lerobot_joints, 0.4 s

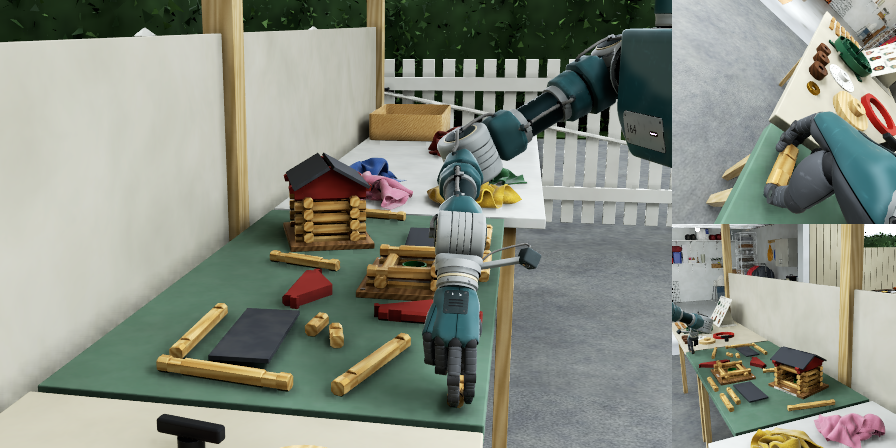R joints 64 -4 -94 67 62 -42 7, 486 279 23, -1 1 -100, 34 94 0, 47, tips 16 15 124, 23 70 124, 5 84 125, -10 40 60, -21 40 55. Torso joints 740. Base. Camera 811 1352 524, -13 -96 -23, -99 14 -1
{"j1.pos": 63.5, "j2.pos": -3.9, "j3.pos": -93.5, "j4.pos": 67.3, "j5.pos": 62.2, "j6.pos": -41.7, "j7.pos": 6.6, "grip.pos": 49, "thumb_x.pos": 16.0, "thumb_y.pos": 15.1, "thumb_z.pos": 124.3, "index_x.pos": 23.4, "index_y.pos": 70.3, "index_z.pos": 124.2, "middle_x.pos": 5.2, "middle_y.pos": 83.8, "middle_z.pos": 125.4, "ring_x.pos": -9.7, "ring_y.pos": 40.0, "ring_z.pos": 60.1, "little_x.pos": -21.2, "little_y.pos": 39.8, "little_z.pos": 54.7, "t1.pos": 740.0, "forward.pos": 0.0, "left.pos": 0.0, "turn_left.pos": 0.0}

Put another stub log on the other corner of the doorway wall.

{"j1.pos": 66.4, "j2.pos": 8.7, "j3.pos": -92.6, "j4.pos": 85.9, "j5.pos": 59.7, "j6.pos": -45.7, "j7.pos": 12.7, "grip.pos": 34, "thumb_x.pos": 15.8, "thumb_y.pos": 34.5, "thumb_z.pos": 121.1, "index_x.pos": 23.4, "index_y.pos": 70.2, "index_z.pos": 125.2, "middle_x.pos": 6.2, "middle_y.pos": 64.8, "middle_z.pos": 121.4, "ring_x.pos": -9.7, "ring_y.pos": 41.0, "ring_z.pos": 57.1, "little_x.pos": -21.2, "little_y.pos": 40.8, "little_z.pos": 52.7, "t1.pos": 739.6, "forward.pos": 0.0, "left.pos": 0.0, "turn_left.pos": 0.0}
